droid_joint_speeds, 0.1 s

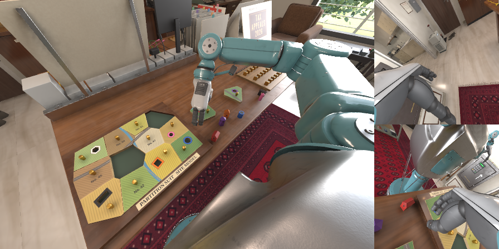R joints 101 71 -85 112 125 -85 -82, 406 -278 87, 0 -1 -100, -53 85 -1, 23, tips 15 28 125, 24 66 125, 6 66 125. L joints 119 145 -35 119 105 -113 13, 95 539 309, 0 0 -100, -78 -63 0, 96, tips 15 12 123, 21 -106 124, 4 -106 125. Torso joints 153. Base. Head -39 52. Camera 198 -48 437, 48 -39 -78, -63 -78 0

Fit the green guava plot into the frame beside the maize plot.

[-0.11, 0.57, 0.11, -0.35, 0.04, 0.01, -0.02, 0.76, 0.000, 0.000, 0.000, 0.000, 0.000, 0.000, 0.000, 0.000, 0.000, 0.00, 0.00, 0.00, -0.01, 0.00, 0.00, -0.01, 0.00, 0.000, 0.000, 0.000, 0.000, 0.000, 0.000, 0.000, 0.000, 0.000, 0.000, 0.000, 0.000, 0.00, 0.00, 0.00]
